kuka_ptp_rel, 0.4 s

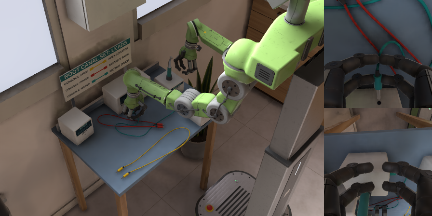R joints -7 6 57 38 153 121 -31, 571 -74 110, 1 26 -97, -100 3 0, 12, tips 18 -14 131, 18 14 131, -18 14 131, -18 -14 130. L joints 8 13 39 40 143 112 41, 576 270 28, 0 0 -100, 7 100 0, 0, tips 18 8 130, 18 -6 130, -18 -12 129, -18 12 129. Torso joints 739. Base. Camera -427 1088 1445, 48 -49 -73, -71 -71 0

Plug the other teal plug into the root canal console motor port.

R: GRIP(12.3)
L: PTP_REL {A1 -0.08, A2 2.33, A3 -1.37, A4 -1.77, A5 -0.05, A6 -0.06, A7 0.15}
